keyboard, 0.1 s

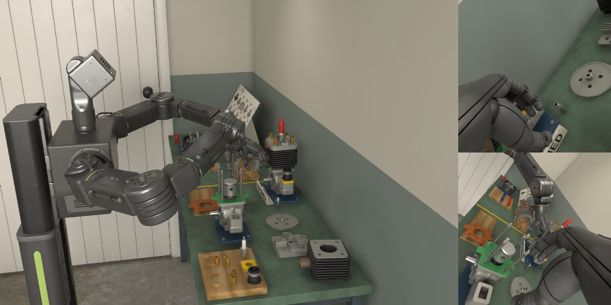R -2 494 1275, 4 97 23, 12 -23 97, 56, tips 13 5 105, 20 73 106, 5 73 106, -9 34 55, -18 33 51. L 79 626 1581, 9 100 -3, -97 10 22, 27, tips 13 -19 104, 20 -59 105, 5 -59 105, -8 -33 55, -18 -33 50. Base. Camera 776, -1 34 94, 100 2 0

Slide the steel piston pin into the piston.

R> d1 r6 s19 i1 e1 L> d14 f14 s5 q4 j1 x3 ring -1 0 1
